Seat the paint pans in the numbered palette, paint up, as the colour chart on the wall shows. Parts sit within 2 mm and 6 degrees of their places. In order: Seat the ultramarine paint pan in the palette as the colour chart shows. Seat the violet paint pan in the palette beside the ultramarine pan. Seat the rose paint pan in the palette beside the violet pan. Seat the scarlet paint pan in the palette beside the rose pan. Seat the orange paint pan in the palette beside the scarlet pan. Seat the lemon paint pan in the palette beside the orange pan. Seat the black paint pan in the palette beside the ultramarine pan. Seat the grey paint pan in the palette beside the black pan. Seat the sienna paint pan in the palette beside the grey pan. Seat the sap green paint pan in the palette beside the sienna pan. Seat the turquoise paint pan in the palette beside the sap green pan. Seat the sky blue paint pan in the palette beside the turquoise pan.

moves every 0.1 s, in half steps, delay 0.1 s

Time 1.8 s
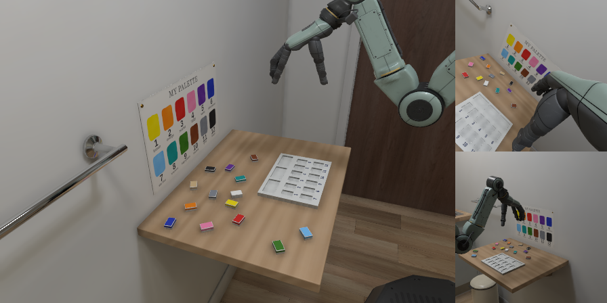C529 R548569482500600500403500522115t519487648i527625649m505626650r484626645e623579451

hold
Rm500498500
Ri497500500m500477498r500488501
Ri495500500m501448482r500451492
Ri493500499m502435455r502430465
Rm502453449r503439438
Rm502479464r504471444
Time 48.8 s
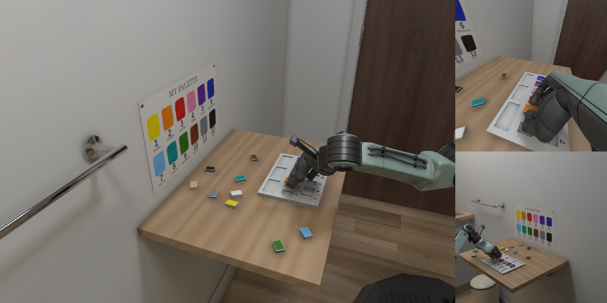C529 R540635449452585522541500591007t522537629i524571631m508554576r486552567e641610423

R500500500
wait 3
R501506504
R501510506
R503512504
R500510502
R500508500
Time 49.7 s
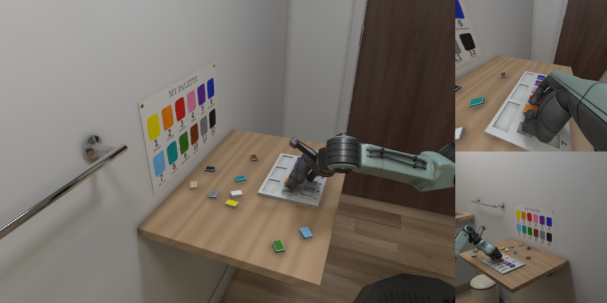C529 R541637450452585522541500591007t522537629i524571631m508554576r486552567e641610423

R500508500
R500506500
R500504500
hold
hold
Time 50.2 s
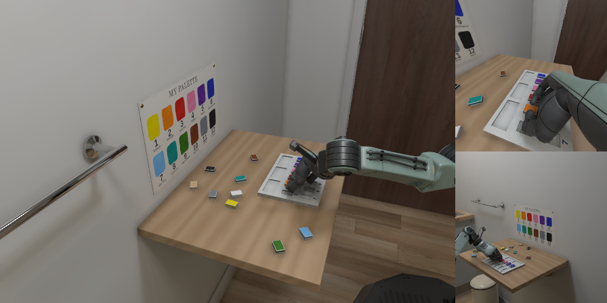C529 R541638450452585522541500591007t523537629i524571631m508554576r486552567e642610423

hold
R498502500t500503499i500497499
Rt499500500i500499500
R500500500t500499500i500501500
R500496500
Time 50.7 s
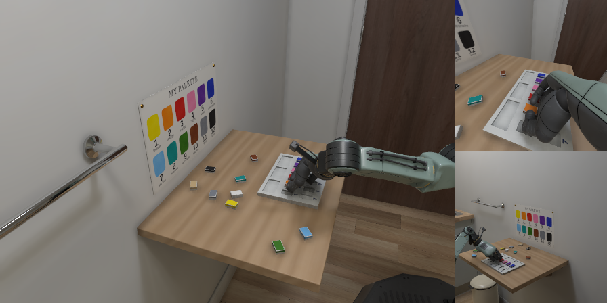C529 R541638450452585522541500591007t522536629i524571631m508554576r486552567e642610423

R500486500t501498500i500502500
R498476498t500496500i499506500m500499505r500498505
R485466494t500493500i499509500m500500507r500498506
R466460487500502500500t500492501i499510499m500501508r500499506
R437474475t500496500m500500507r500499507
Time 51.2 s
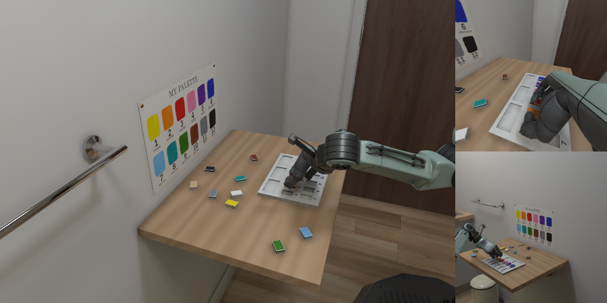C529 R538632449452585522541500591017t522530629i523579631m508553582r486550572e639610423

R416492465500502500500t500500499m500499506r500499506
R400500457500504500500t500502499r500498505
R394500454500504500500m500500503
R400506457
R409516462498502500500r500500501
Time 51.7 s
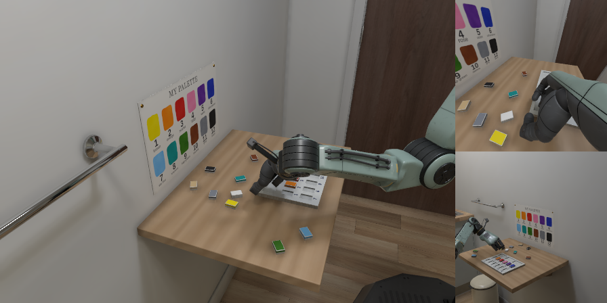C529 R513630439453585524544499590020t522529628i523584630m508553589r486548579e615603416

R426518467498502500500
R443516474
R463516484
R481512493
R493510497
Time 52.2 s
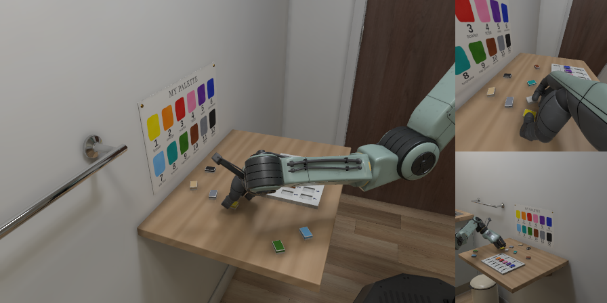C529 R497635432453585524546500589020t522529628i523584630m508553590r486548580e596592410

R498508500
R500506500
R500502500500502500500
hold
hold
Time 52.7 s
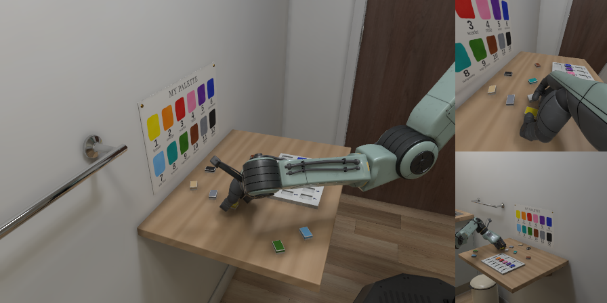C529 R496637431453585524546500589020t522529628i523584630m508553590r486548580e595591410

R502502502
R502506502500502500500t500503500i500497500
R502512502500504500500t500505500i500495500
R502514500
R500514500i501495500
R500510500i501495500
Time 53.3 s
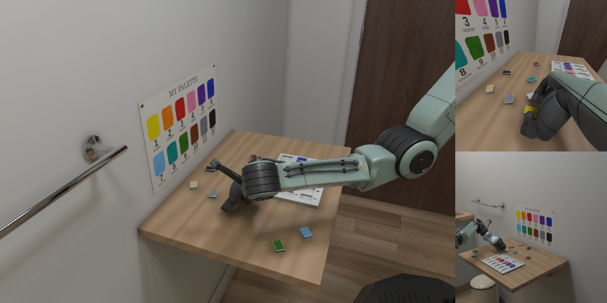C529 R497639432454585525548500588014t522533628i523579630m508553590r486548580e595591410

R500504500t500501500
R500502500t500502500i500496500
Rt500503500i500496500
Rt500504500i500496500
Rt500504500i501496500
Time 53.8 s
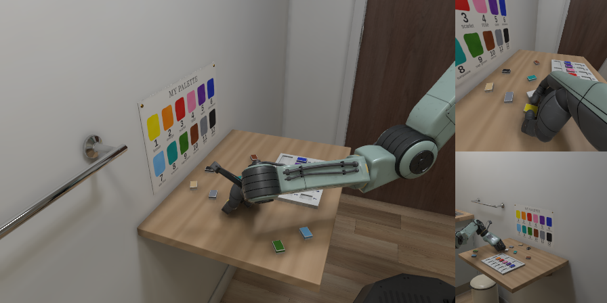C529 R497640432454585525548500588008t523536629i524573630m508553590r486548580e595591410

Rt500499500i500499500
Rt500501498i500497498m500500498r500500498
Rt500504497i500496497m500499496r500500496
Rt501506497i501495497
Ri501494498m500500496r500500496
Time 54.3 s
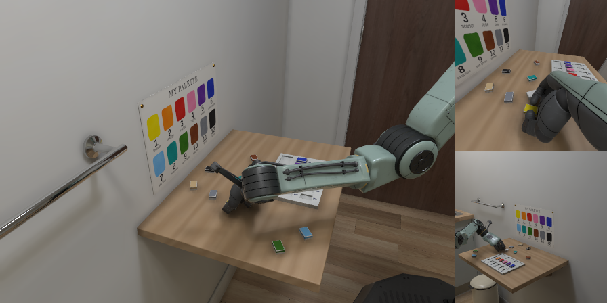C529 R497640432454585525548500588006t522537628i524572630m508553588r486548578e595591410

R500492500m500500496r500500497
R504486501t500506498m500500496r500500497
R521478505i501494497m500500496r500501497
R542474510500498500500
R563476514m500500496r500501497
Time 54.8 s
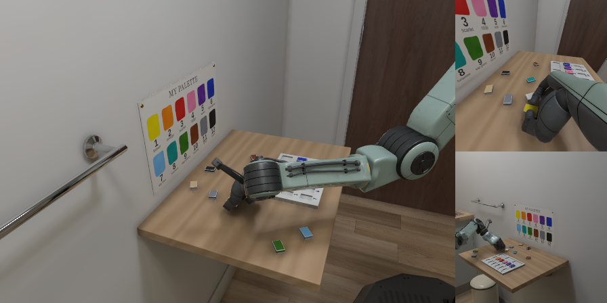C529 R499638432454585525548500588006t523537629i524571631m508552582r486549573e597592411

R578480520500498500500
R587484523500496500500m500500497r500501497
R597486523
R603488526502498500500m500501498r500501498
R589494523502498500500
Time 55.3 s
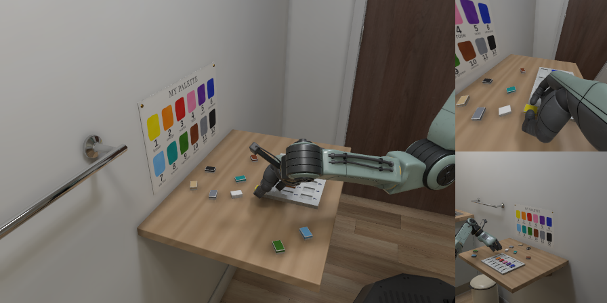C529 R520632437452585523545501589006t522537629i524571631m508552577r486550569e618604416

R568502518502498500500
R542508510
R521512505
R506512501500500498500
R500510500
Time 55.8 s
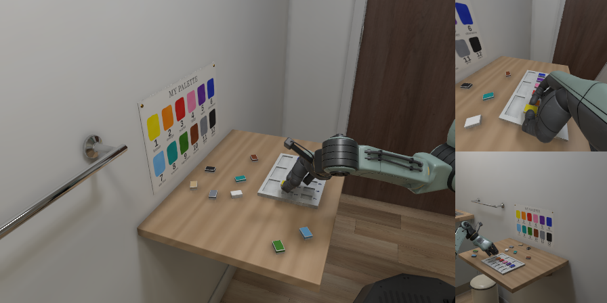C529 R536632441452585523543500590007t522537629i524571631m508553576r486551568e634609420

R500508500
R500506500
R500504500
R500502500
R500502500
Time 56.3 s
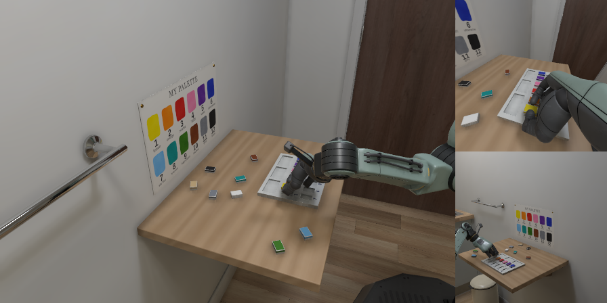C529 R536634441452585523543500590007t522537629i524571631m508553576r486551568e634609420

hold
hold
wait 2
R500504502
R500510502500502500500
R502512502
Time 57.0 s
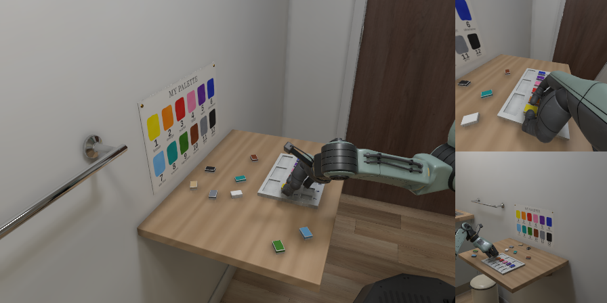C529 R536635441452585523543500590007t522537629i524571631m508553576r486551568e635609420

R500510500
R500508500
R500508500
hold
R500502500
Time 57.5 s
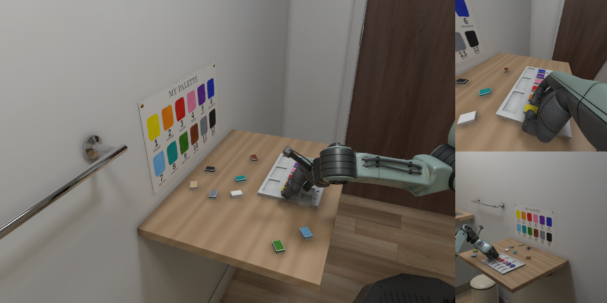C529 R537638441453585523544500590007t522537629i524571631m508553576r486551568e635609420

R500502500
hold
hold
hold
Rt501503499i501497499
Rt501500500i500499500
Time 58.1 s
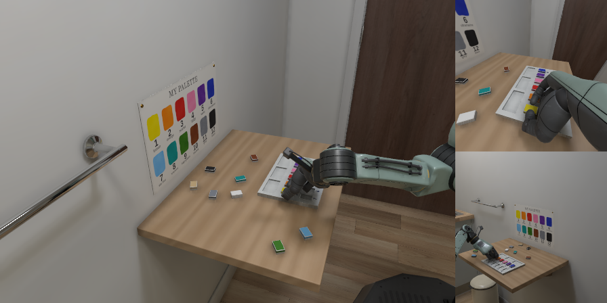C529 R537638441453585523544500590007t522537629i524571631m508553576r486551568e635609421

Rt500499500i500501500
R500494500
R500486500t500498500i500502500
R498478502t500496500i499506500m500499506r500499505
R487468508t500494500i499509500m500499507r500499506
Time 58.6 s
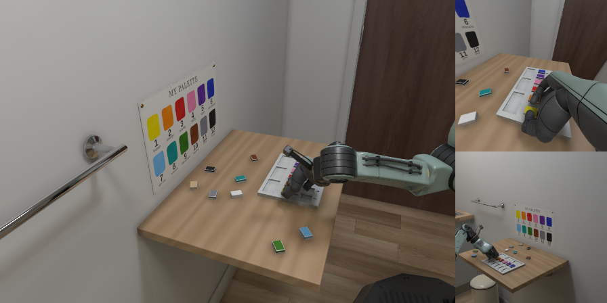C529 R537636441453585523544500590009t522535629i524573631m508553576r486551568e635609420

R474464518500498500500t500492501i499510499m500500507r500500508
R452476530500494498500t500496500m499500507r500499507
R432492543500492498500t500499500m499500507
R417498553500492498500r500499503
R408500559500490498500
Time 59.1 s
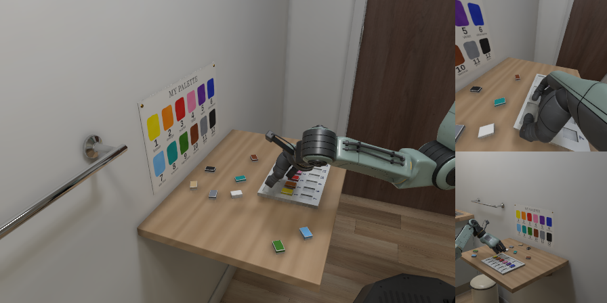C529 R524630449453586521540500592021t522528629i523584630m508552588r486549578e626607421

R402500562498490498500r500500501
R402500562498490498500
R402498562500488498500
R404502560500488498500
R412510556500490498500
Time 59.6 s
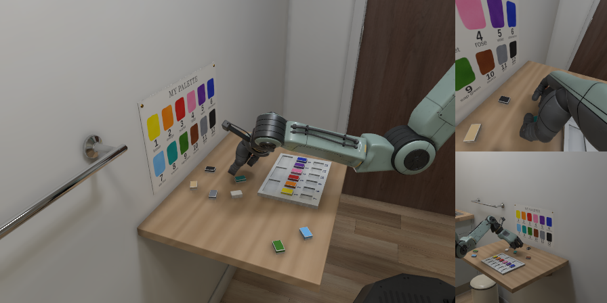C529 R497631466454588515531500595020t522529629i523584630m507552589r486549579e605598425

R423518549500492498500
R441520538500494500500
R460516527500496500500
R478514514
R489512506500498502500
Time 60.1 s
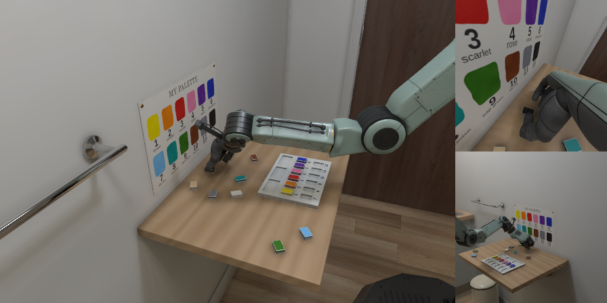C529 R480635477455589512525500597020t522529629i523584630m507552589r486549579e589587431

R496510503
R500506500
R500504500
hold
hold
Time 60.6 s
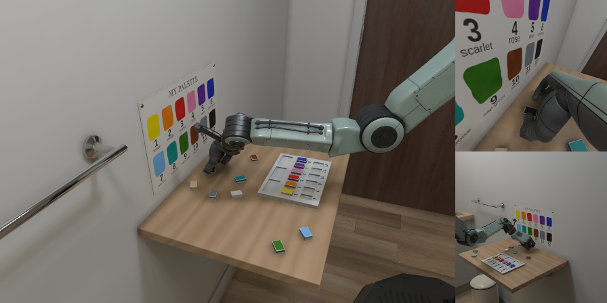C529 R480637477454588511524500597020t522529629i523584630m507552589r486549579e588586432

hold
R500506500t500504500i500497501
R500512500t500505500i500496501
R500514500i500495500
R500512500i501495500
R500508500t500502500i501495500
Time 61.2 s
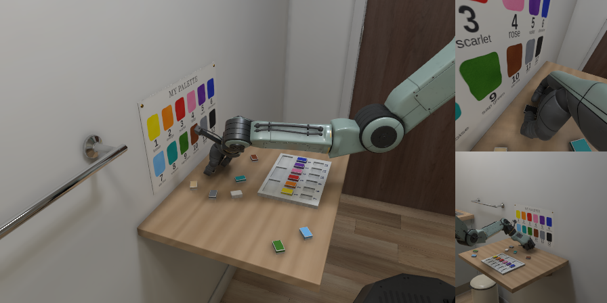C529 R480640477454588511524500597014t523533629i523580631m507552589r486549579e588586432

R500504500i501495500
R500504500t499502500i500495500
Rt499503500i500495500
Rt500503500i500495500
Rt500504500i500495500
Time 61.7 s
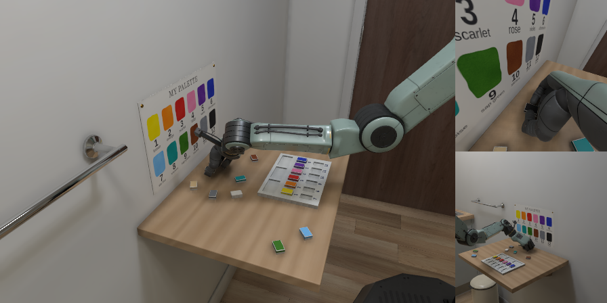C529 R479641477454588511524500597007t522536629i524572631m508552589r486549579e587586432

Rt500499499i500499499
Rt501501498i501497498m500500499r500500499
Rt501504497i501495497m500500496r500500496
Rt501506497i501495497
R500498500m501500496r500500496
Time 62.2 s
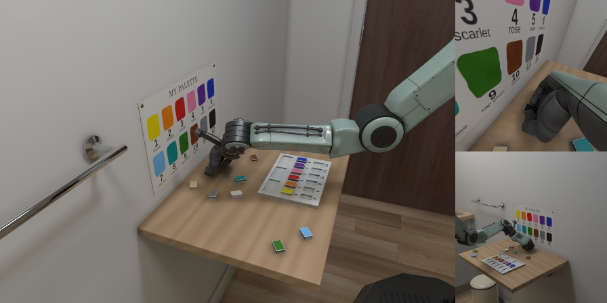C529 R479641477454588511524500597006t523536629i524571631m508552587r486549577e587586432

R500492500t500505498i501494498m501500496r500500497
R502486502t500503499i501496499m500500496r500500497
R516478501m500500496r500501497
R535474501500502500500m500501497
R559474501500504500500i500496498
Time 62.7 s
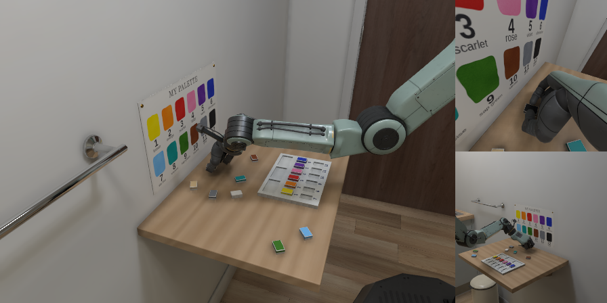C529 R482637478454588512524500597006t522537629i525571631m508552581r486549572e589588432

R579476500500506500500t500504498i500495497r500501499
R595482501500506500500t500505498m500500499r500501498
R604486502500506500500i501494497m500500498r500501497
R614492502500508498500t500506498i501493497m500500497
R622498501500510498500t500506497r500501498
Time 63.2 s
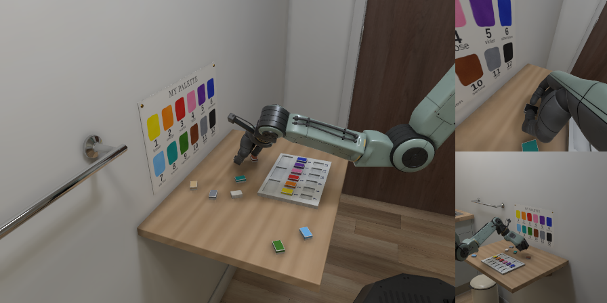C529 R506631478455588514529500596007t522537629i524571631m508553578r486551569e608600431

R626500503500510500500m500501498
R626502503500508500500
R628502502500508498500
R628502502500510498500
R622502503502510498500
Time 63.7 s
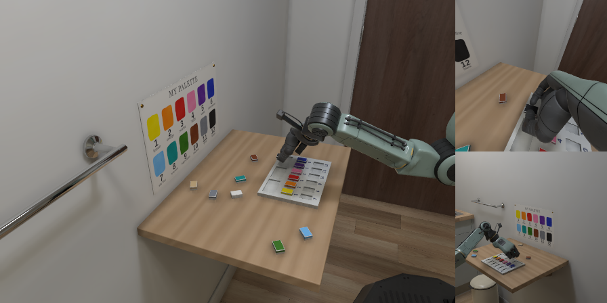C529 R541631479456588517537501593007t522536629i524571631m508554576r486552568e637609428

R610502503502508498500
R589504502500506498500
R567506502500506498500
R543508501
R520510501t501505498i501494497
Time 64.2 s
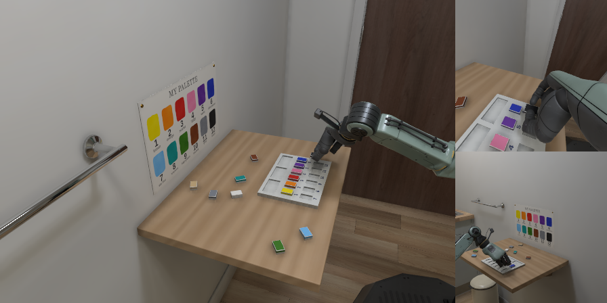C529 R565631479457588520542500591007t522537629i524571631m508554576r486552568e660611424

R508512501500502500500t501503498i501496497
R504512499i501496498m500499502r500499502
R500510500t500503499m500499503
R500506500m500499504r500499503
R500504500
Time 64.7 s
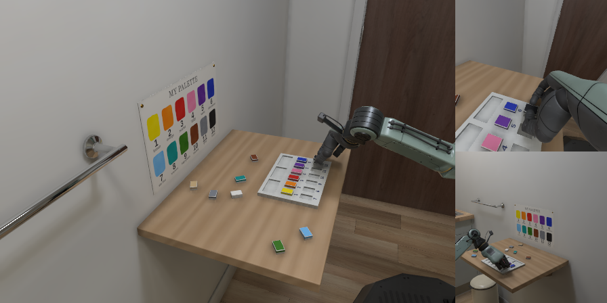C529 R568635479458588520543500590007t522536629i524571631m508553578r486551569e664610424

hold
R500502500
hold
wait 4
R500504500500502500500
R500508500500504500500
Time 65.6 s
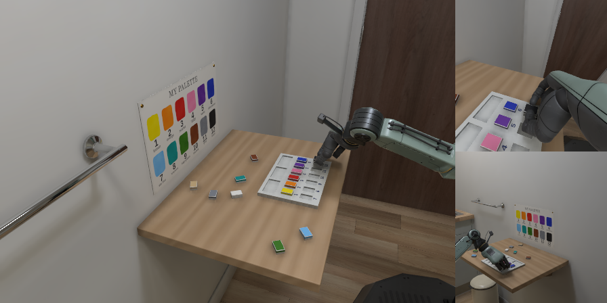C529 R568635479458588520544500590007t522536629i524571631m508553580r486551571e664610424

R500510500
R500510500
R500508500
R500508500
R500506498
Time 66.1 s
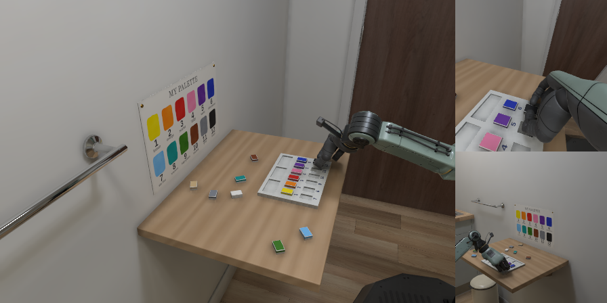C529 R568638480458588521545500589007t522536629i524571631m508553580r486551571e664610424

R500504498
R500502500
Rt500504498
hold
hold
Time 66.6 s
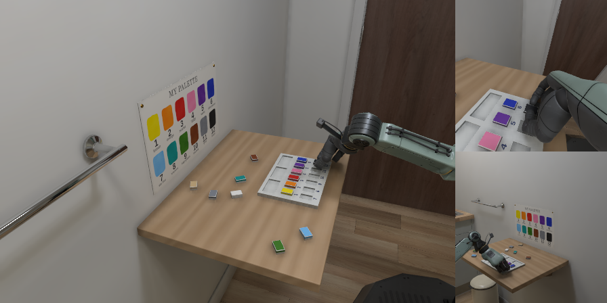C529 R568639479458588521545500589007t522536629i524571631m508553580r486551571e664610424

Rt500502499i500498499
Rt500499500i500499500
Ri500501500
R500496500t500499500
R500486500t500498500i500502500
